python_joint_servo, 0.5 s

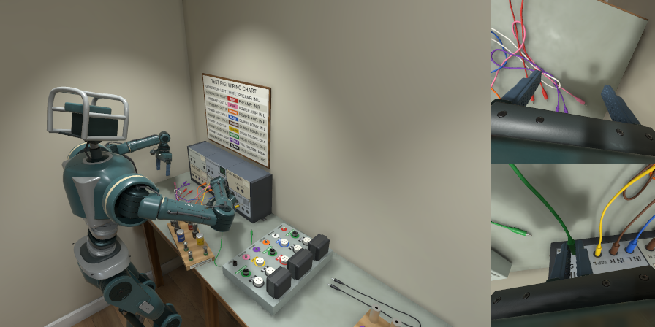R joints 66 35 -81 94 50 -73 58, 549 -138 896, 40 2 -92, -7 100 0, 10. L joints 58 56 -53 82 76 -108 22, 460 394 958, -21 0 -98, -2 100 0, 98. Torso joints 446. Base. Camera -243 -1115 1779, 60 66 -44, 73 -68 -2
right.servo_j([1.144, 0.603, -1.414, 1.641, 0.868, -1.278, 1.013])
right.gripper.move(0.010)
left.servo_j([1.013, 0.974, -0.922, 1.434, 1.323, -1.886, 0.376])
left.gripper.move(0.098)
torso.move(0.446)
base.move(0.000, 0.000, 0.000)

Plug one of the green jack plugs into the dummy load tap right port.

right.servo_j([1.147, 0.485, -1.433, 1.485, 0.829, -1.282, 1.126])
right.gripper.move(0.000)
left.servo_j([1.014, 0.975, -0.921, 1.435, 1.324, -1.888, 0.377])
torso.move(0.444)
